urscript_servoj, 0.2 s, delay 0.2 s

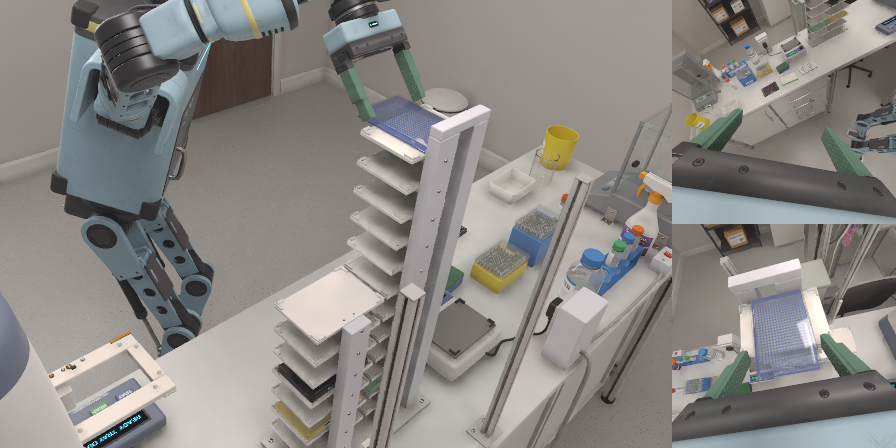R joints -5 133 44 74 -88 89 53, 509 -527 620, 48 -46 -75, -70 -71 -1, 97. L joints 46 78 25 125 -58 90 -35, 319 327 502, 47 -61 -63, -87 -22 -44, 110. Torso joints 482. Camera 415 -1356 1022, 3 80 -60, 100 3 8
servoj([-0.0844, 2.3139, 0.7622, 1.2947, -1.5405, 1.5522, 0.9305]) # right
rq_move(29) # right
servoj([0.8005, 1.3579, 0.4445, 2.1892, -1.0146, 1.5672, -0.6192]) # left
rq_move(0) # left
set_torso([0.482])

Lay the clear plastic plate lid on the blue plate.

servoj([-0.0649, 2.3127, 0.7622, 1.3190, -1.5363, 1.5668, 0.9441]) # right
rq_move(24) # right
servoj([0.8001, 1.3555, 0.4474, 2.1895, -1.0147, 1.5699, -0.6183]) # left
